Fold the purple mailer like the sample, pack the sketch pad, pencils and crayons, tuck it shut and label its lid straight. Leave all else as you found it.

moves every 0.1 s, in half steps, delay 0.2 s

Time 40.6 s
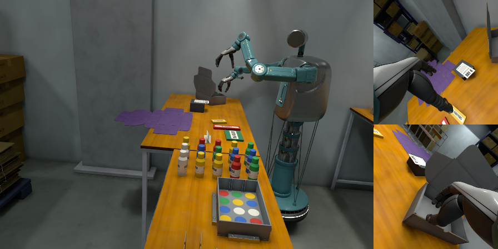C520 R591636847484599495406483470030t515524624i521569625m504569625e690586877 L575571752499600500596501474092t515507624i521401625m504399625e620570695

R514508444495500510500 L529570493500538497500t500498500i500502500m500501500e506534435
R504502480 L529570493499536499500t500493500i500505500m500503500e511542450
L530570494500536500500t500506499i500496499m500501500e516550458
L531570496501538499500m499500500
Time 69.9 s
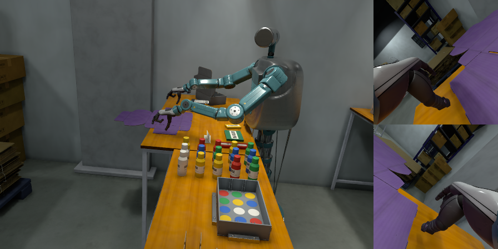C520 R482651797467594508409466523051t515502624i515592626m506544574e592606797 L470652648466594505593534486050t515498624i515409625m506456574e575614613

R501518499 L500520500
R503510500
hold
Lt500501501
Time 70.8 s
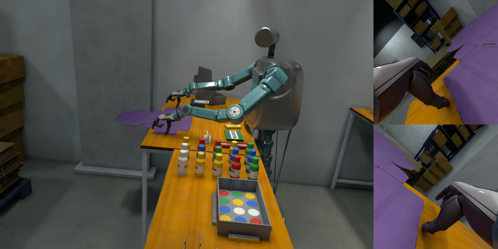C520 R481657796467594508409466523049t513504624i515592626m506544574e590608793 L470657649466594505593534486049t513497625i515409625m506456574e575615616

R499506487t504497501
R499506490 L501506501t505502500
R500506479t506496500 L499506487
R500508462t508496500 L500506470t507502499
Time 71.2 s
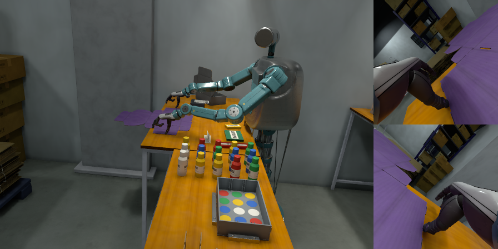C520 R481657793467594509409466523049t511504624i515592626m506544574e590609792 L470657652466594505593534486050t512497625i515409625m506456574e575616618

R501508442t510495500 L498506450
R503506429499502501500t511495500 L499506436t505502499
R509506424t512494500e502520479 L506506435
R516506429t513495500 L516506440t505502500
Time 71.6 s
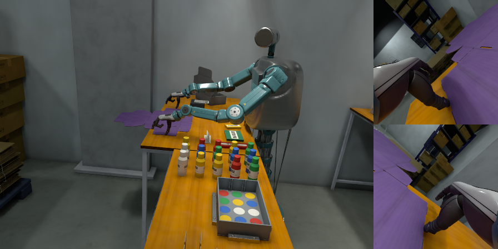C520 R481657787467594509409466523049t510504625i515592626m506544574e590610790 L469657646466594505593534486050t515497624i515409625m506456574e575615614

R520506441t514494499 L519504453
R516508455497502500500t514494499 L516504467t505503501
R510508472t514494499 L509504486
Rt514494499 L503506497
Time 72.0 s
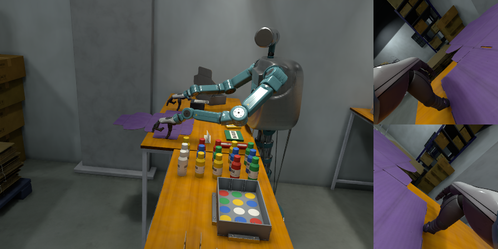C520 R484657775467594509409466523049t512503624i515592626m506544574e591614787 L472657633466594505593534485050t514498624i515409625m506456574e579614605

R501506489
Rt514494500 Lt507502500
R499506490
R501506499t514494500 L500506494
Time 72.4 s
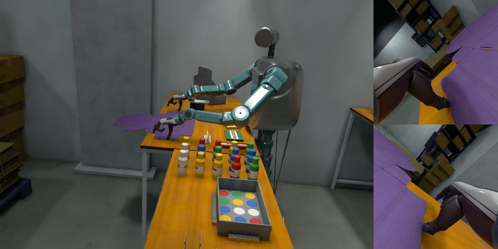C520 R485657773467594510409466523050t514503624i515592626m506544574e592615787 L473657631466594505593534485051t513498624i515409625m506456574e580614603

R501506507t514494499 L499506484t508502500
R502504511 L499502482
R502500511 L498498483
R501488507t504496499 L499488490t501501500
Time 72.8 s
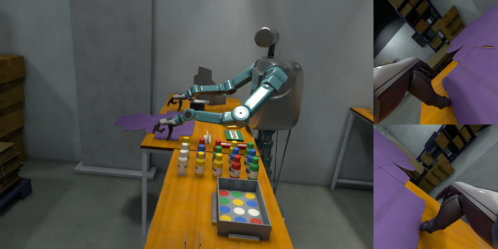C520 R485657774467594509409466523052t521501624i515592626m506544574e592615788 L473657629466594505593534486050t519498625i515409625m506456574e580614602

R501476501t502497500 L499474496t498500500
R500464500t492502501 L500464500t495499500
R500462500t490505501 L500462503t495499500
R500476500t491505501 L500476503t496499500
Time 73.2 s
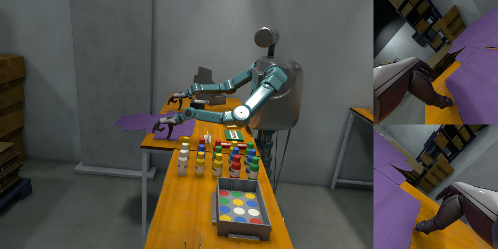C520 R486654775467594508409466524056t527497624i515592626m506544574e593614789 L473653627466594505593534486051t520499624i515409625m506456574e581613600

R499492499t495503500
hold
hold
R505500461500486500500 L517502509497514497500t500498500i500504497
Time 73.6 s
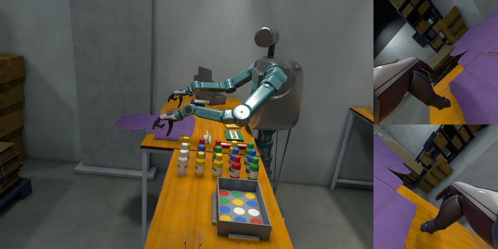C520 R485650775467594509409466524051t516502625i515592626m506544574e593613790 L473649627466594505593534486051t515498624i515409625m506456574e580612599

R508500423500472500500 L532504520496528496500t500495496i500510488
R510498404500464500500e496498496 L537506523496534493500t500490489i500512483
R509498406500464500500e492494497 L537506523496534493500t501489483i501510487
R509500408500466500500e489496491 L537504526496532493500t500491486i501509494e503478473
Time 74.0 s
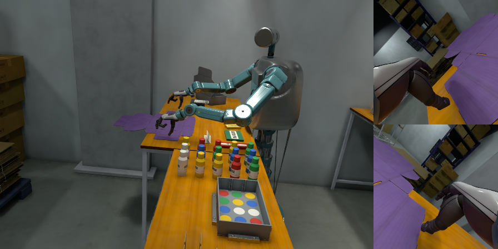C520 R486650764466594504407466512051t515502624i515592626m506544574e593613790 L477650630469595507591532473042t515494623i516418617m506456574e581610596

R509500406500466500500e488496487 L537506526496532493500t501490492i501509499
R509498406499464501500 L537504523496534493500t501490497i501505499
R509500406497464500500 L537506523496534493500t500498499i501503499
R509500408499464499500 L537506526496532493500t500495498i501508497m500500498
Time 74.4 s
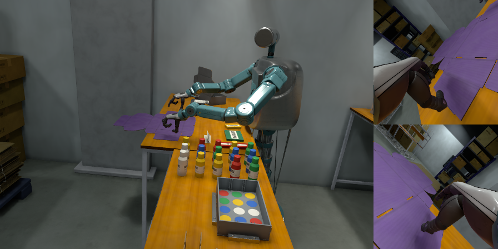C520 R488649744466594496407466487051t515502624i515592626m506544574e590612788 L485651636476597511583526451022t516481607i517430608m506456574e582606591

R507498407500464500500 L536504524495532494500t500499500i500501500m501500500
R507500407500466500500 L536504524495534494500t500498500m500500501
R507504413500468500500 L537506526496534493500t500498500i500501500m500500501
R504526445500478500500 L537506526496532493500t501499501i500499501
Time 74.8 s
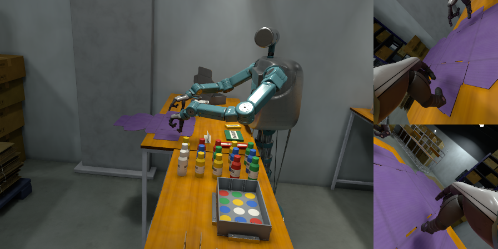C520 R490649723468594487414466463051t515502624i515592626m506544574e586610783 L493652641483598512570520431015t517476606i518434607m507457573e582604589

R502548479 L537506526496532493500
R501548499 L537506526496532493500
R501534501 L534506523496530493500
R501522501 L521502514497520497500
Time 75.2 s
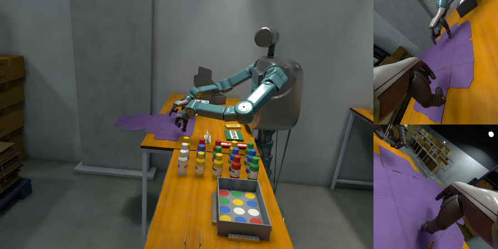C520 R491656713470594483419466452051t515502624i515592626m506544574e582610777 L502654646491599512552515416015t517475607i517432608m506457574e581604590

hold
L497502500
L497502500
R500520503 L499504499
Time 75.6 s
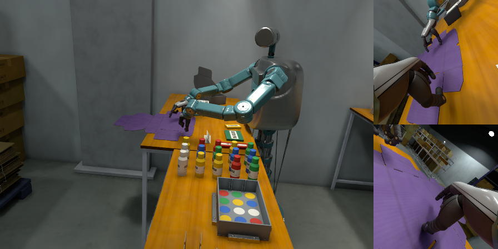C520 R491657713471594483419466452050t515503624i515592626m506544574e582610776 L506654649494599511542513410015t518475607i517432608m506457574e580604591

L497522494
L496542490499500499500
L497548494
L499542499
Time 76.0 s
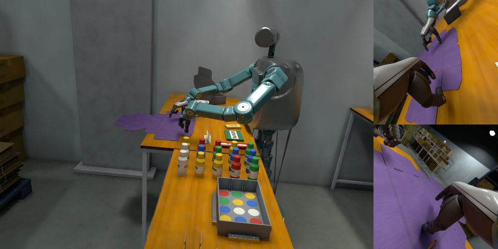C520 R492657713471594483419467452050t515503624i515592626m506544574e582610776 L506657648494599511542512410015t518475607i517432608m506457574e580605592

L499532501
L497522503
L500512508
L501506513
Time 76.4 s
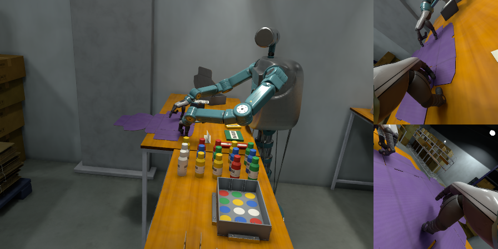C520 R491657713471594483419467452050t515503624i515592626m506544574e582610776 L506665648495599511542512410015t518475607i517432608m506457574e581608594

Rt502498501 L501506518501502499500t499500500
L499504517
L499496511
Rt502498500 L499486511500500500500t501499500
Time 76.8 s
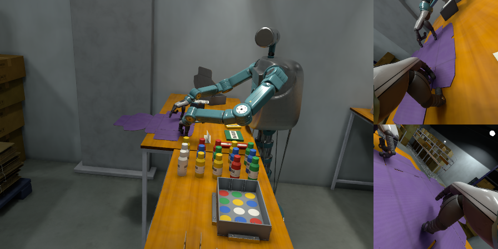C520 R491656713471594483419467452050t515503625i515592626m506544574e582610776 L506665650495599511542512410016t517475606i517432608m506457574e580609596

L501472513
L499460517t502498498
L500454527
L501452537t502497498e487482495
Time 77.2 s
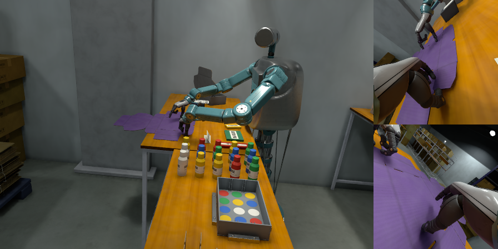C520 R491656713471594483419467452050t514502625i515592626m506544574e582610776 L506661651495599510542512410017t516476608i517432608m506457574e580608595

Rt503498499 L503456548t502497498
L503464557
L504476564t502497500
Rt504497500 L505488565t501498500
